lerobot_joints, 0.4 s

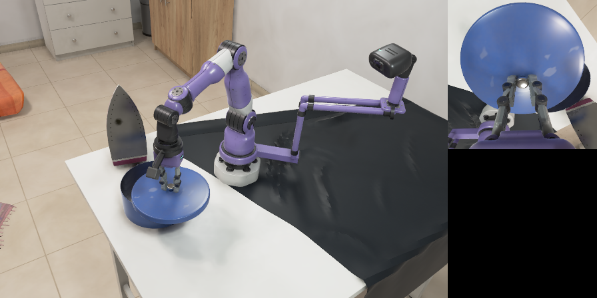R joints 25 10 100 -1 70 -23, 282 -126 1021, 1 1 -100, 0 -100 -1, 19. Camera 988 140 1716, -78 -15 -61, -22 98 4
{"j1.pos": 24.5, "j2.pos": 10.1, "j3.pos": 99.7, "j4.pos": -1.4, "j5.pos": 70.0, "j6.pos": -23.3, "grip.pos": 23}

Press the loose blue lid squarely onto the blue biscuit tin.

{"j1.pos": 39.7, "j2.pos": 6.0, "j3.pos": 107.5, "j4.pos": 0.2, "j5.pos": 66.6, "j6.pos": -40.0, "grip.pos": 1}
